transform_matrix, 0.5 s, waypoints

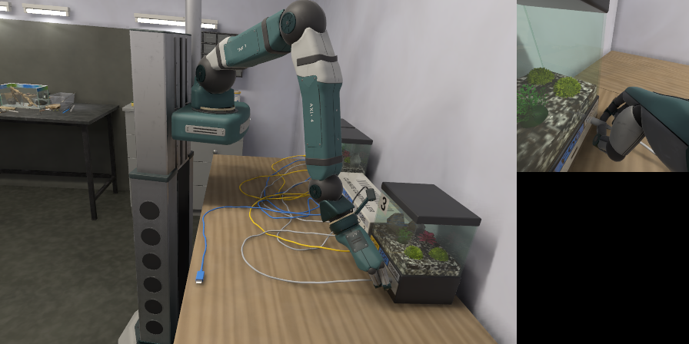R 523 -375 30, 53 14 -84, 17 -98 -5, 1, tips 16 36 106, 18 58 110, 7 45 63. Base. Camera 283 -1005 491, -7 93 -35, 99 11 8
matrix: 0.831 0.174 0.528 0.523 0.118 -0.983 0.139 -0.375 0.543 -0.053 -0.838 0.030; gripper: 0.001; thumb: 0.016 0.036 0.106; index: 0.018 0.058 0.110; middle: 0.007 0.045 0.063
base: 0.000 0.000 0.000

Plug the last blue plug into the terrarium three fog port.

matrix: 0.833 0.165 0.528 0.515 0.110 -0.985 0.133 -0.376 0.542 -0.053 -0.839 0.037; gripper: 0.023; thumb: 0.016 0.021 0.106; index: 0.016 0.073 0.108; middle: 0.007 0.043 0.073
